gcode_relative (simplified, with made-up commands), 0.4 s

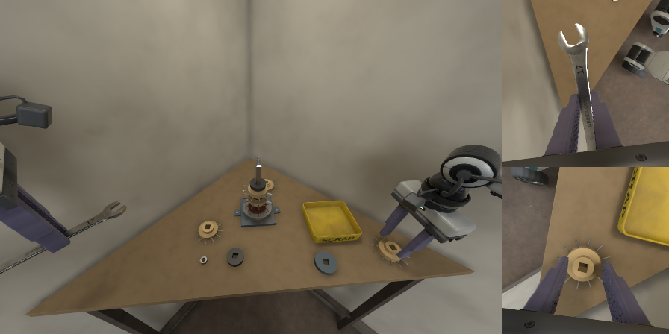R 346 -421 48, 0 0 -100, 100 4 0, 50. L 359 290 222, 0 0 -100, -80 -60 0, 17. Base. Camera 154 -12 507, 77 -11 -64, -14 -99 0

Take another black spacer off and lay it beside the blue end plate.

T1 G91 G1 X42.1 Y78.6 Z46.1 A0.0 B-0.3 C-8.2 S66.2
T2 G91 G1 X0.0 Y0.0 Z0.0 A0.0 B0.0 C0.0 S0.0
